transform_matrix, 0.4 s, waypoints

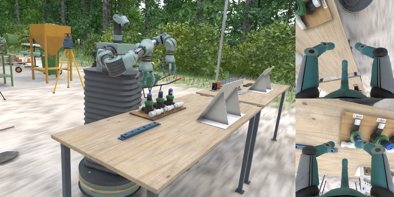R 364 -230 211, 0 0 -100, 61 79 0, 59, tips 0 -38 147, 33 19 146, -32 19 146. L 359 280 232, 1 -1 -100, -100 8 -1, 60, tips 0 38 147, 33 -19 147, -33 -19 147. Base. Camera 922 -1572 484, -36 90 -24, 92 38 6
right matrix: -0.794 0.608 0.001 0.364 0.608 0.794 0.001 -0.230 0.000 0.002 -1.000 0.211; gripper: 0.059; thumb: 0.000 -0.038 0.147; index: 0.033 0.019 0.146; middle: -0.032 0.019 0.146
left matrix: -0.081 -0.997 0.008 0.359 -0.997 0.081 -0.007 0.280 0.006 -0.009 -1.000 0.232; gripper: 0.060; thumb: 0.000 0.038 0.147; index: 0.033 -0.019 0.147; middle: -0.033 -0.019 0.147
base: 0.000 0.000 0.000

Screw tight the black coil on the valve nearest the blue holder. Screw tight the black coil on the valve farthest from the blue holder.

right matrix: -0.794 0.607 -0.001 0.349 0.607 0.794 0.001 -0.294 0.002 0.000 -1.000 0.237; gripper: 0.060; index: 0.033 0.018 0.147; middle: -0.033 0.019 0.146
left matrix: -0.011 -1.000 0.001 0.349 -1.000 0.011 0.001 0.303 -0.001 -0.001 -1.000 0.239; gripper: 0.059
